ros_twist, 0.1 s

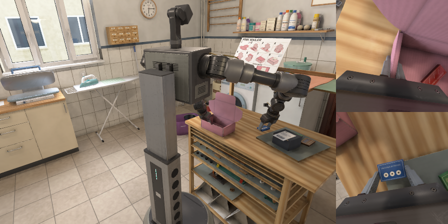R 509 -374 937, 15 31 -94, 91 -41 1, 69. L 460 43 873, 53 -8 -85, -15 -99 0, 9. Base. Camera -793 -772 1609, 64 66 -40, 70 -71 -6

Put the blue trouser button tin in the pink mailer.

right_twist: {linear: {x: -0.191, y: 0.108, z: 0.066}, angular: {x: 0.00, y: -0.02, z: -0.29}}
right_gripper: {position: 0.059}
left_twist: {linear: {x: 0.000, y: 0.000, z: 0.000}, angular: {x: 0.00, y: 0.00, z: 0.00}}
left_gripper: {position: 0.000}
cmd_vel: {linear: {x: 0.000, y: 0.000}, angular: {z: 0.00}}
